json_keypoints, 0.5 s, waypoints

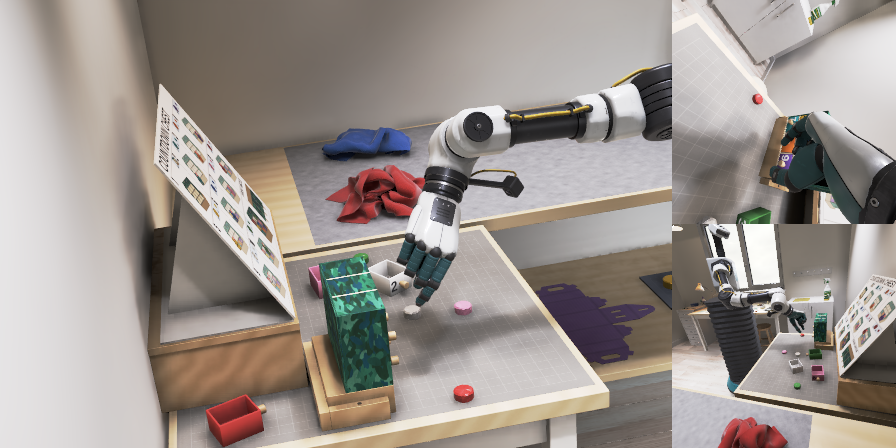R 485 -569 108, 37 -24 -90, 55 84 0, 22, tips 15 21 124, 15 73 125, 6 44 74, -10 40 66, -22 39 59. Base. Camera 1189 483 772, -44 -81 -40, -85 52 -11
{"arm": {"points": [440.2, -540.1, 215.5, 473.2, -586.9, 108.0, 496.1, -551.7, 107.9], "thumb": [15.2, 21.1, 124.1], "index": [15.5, 72.5, 125.3], "middle": [6.1, 43.6, 74.2], "ring": [-9.7, 40.3, 65.7], "little": [-21.5, 39.0, 59.4]}, "base": [0.0, 0.0, 0.000]}

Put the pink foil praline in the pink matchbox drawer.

{"arm": {"points": [385.4, -610.5, 203.6, 371.5, -629.0, 84.0, 407.7, -607.6, 83.9], "thumb": [15.3, 20.3, 124.1], "index": [15.4, 72.6, 125.3], "middle": [6.0, 43.6, 74.3], "ring": [-9.8, 40.3, 65.8], "little": [-21.3, 39.0, 59.5]}, "base": [-0.1, 0.0, 0.000]}
